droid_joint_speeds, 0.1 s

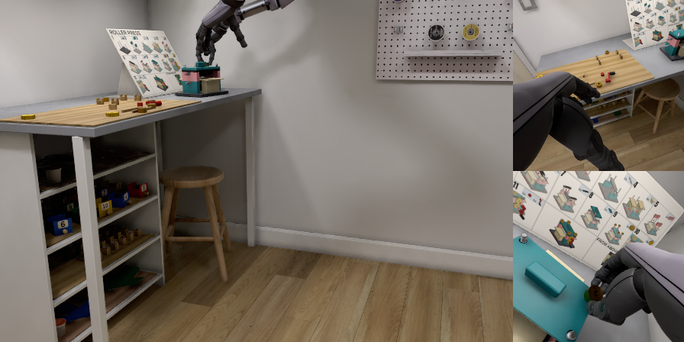R joints -21 33 93 12 -39 35, 360 -500 932, -1 1 -100, 94 -35 -1, 19, tips 14 30 124, 22 65 125, 5 62 125, -12 43 55, -28 39 51. L joints -55 14 135 38 -46 -8, 159 198 1003, -11 -40 -91, -98 21 3, 96, tips 15 12 123, 26 -105 124, 5 -106 125, -16 -106 122, -40 -102 103. Torso joints 767. Base. Camera -94 1647 998, 11 -96 -24, -99 -11 -1

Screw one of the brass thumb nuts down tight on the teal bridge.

[0.39, -0.54, -0.16, -1.21, -1.17, 1.90, 0.96, 0.000, 0.000, 0.000, 0.000, 0.000, 0.000, 0.000, 0.000, 0.000, 0.000, 0.000, 0.000, 0.000, 0.000, 0.000, 0.01, -0.01, 0.00, 0.00, -0.01, 0.00, 0.00, 0.000, 0.000, 0.000, 0.000, 0.000, 0.000, 0.000, 0.000, 0.000, 0.000, 0.000, 0.000, 0.000, 0.000, 0.000, 0.000, 0.000, 0.000, 0.00]
